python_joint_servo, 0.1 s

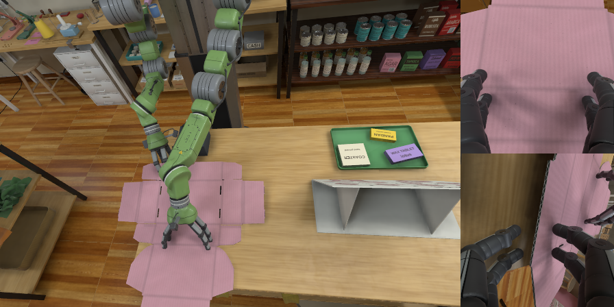R joints -9 -36 45 98 31 -77 12, 505 -98 46, 64 24 -73, 70 20 68, 40, tips 18 -28 147, 18 28 147, -18 28 147, -18 -28 147. L joints -18 44 18 22 2 -58 129, 779 20 26, 59 0 -81, 0 -100 0, 126, tips 19 73 146, 18 -74 147, -18 -73 147, -18 74 147. Torso joints 723. Base. Camera 956 289 829, -54 -15 -83, -5 99 -14
right.servo_j([-0.150, -0.622, 0.790, 1.702, 0.533, -1.336, 0.217])
right.gripper.move(0.040)
right.move_thumb(0.018, -0.028, 0.147)
right.move_index(0.018, 0.028, 0.147)
right.move_middle(-0.018, 0.028, 0.147)
right.move_ring(-0.018, -0.028, 0.147)
left.servo_j([-0.310, 0.765, 0.309, 0.383, 0.037, -1.016, 2.248])
left.gripper.move(0.126)
left.move_thumb(0.019, 0.073, 0.146)
left.move_index(0.018, -0.074, 0.147)
left.move_middle(-0.018, -0.073, 0.147)
left.move_ring(-0.018, 0.074, 0.147)
torso.move(0.723)
base.move(0.000, 0.000, 0.000)

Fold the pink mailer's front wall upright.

right.servo_j([-0.232, -0.654, 0.786, 1.722, 0.290, -1.264, 0.530])
right.move_middle(-0.018, 0.028, 0.146)
left.servo_j([-0.307, 0.656, 0.463, 0.433, 0.111, -1.149, 2.253])
left.gripper.move(0.115)
left.move_thumb(0.019, 0.068, 0.146)
left.move_index(0.018, -0.063, 0.147)
left.move_middle(-0.018, -0.062, 0.147)
left.move_ring(-0.018, 0.063, 0.147)
